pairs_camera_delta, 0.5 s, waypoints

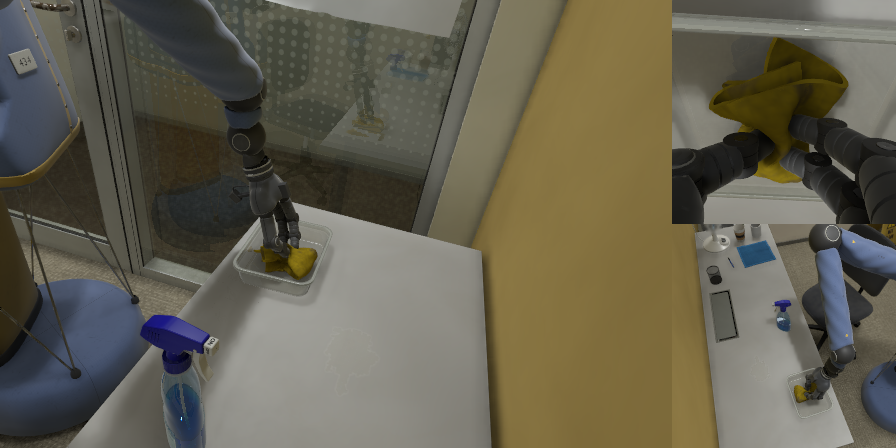R -113 49 944, 25 85 47, 22 -52 82, 5, tips 0 -18 175, 15 12 176, -15 7 178. Camera 627, 13 -82 -55

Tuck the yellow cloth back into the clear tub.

position x=+0 y=+0 z=+0 grip=+55 thumb thumb_x=+0 thumb_y=-25 thumb_z=+2 index index_x=+0 index_y=+28 index_z=+2 middle middle_x=+0 middle_y=+35 middle_z=-1
